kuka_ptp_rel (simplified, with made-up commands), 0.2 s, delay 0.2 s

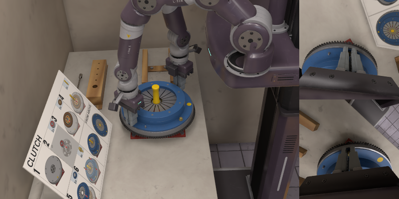R joints -33 33 56 105 0 -14 -15, 240 -74 85, -1 0 -100, -74 68 0, 9. L joints -13 44 44 80 0 13 -117, 418 107 87, 0 0 -100, 76 -65 0, 9. Torso joints 856. Base. Camera 298 1097 1023, 4 -76 -65, -100 0 -6

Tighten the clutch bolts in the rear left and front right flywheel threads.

R: PTP_REL {A1 -0.06, A2 0.03, A3 -0.07, A4 -0.03, A5 0.04, A6 0.19, A7 -0.08}
R: GRIP(0.0)
L: PTP_REL {A1 0.15, A2 -0.09, A3 0.08, A4 0.13, A5 0.96, A6 -0.19, A7 -1.02}
L: GRIP(0.0)
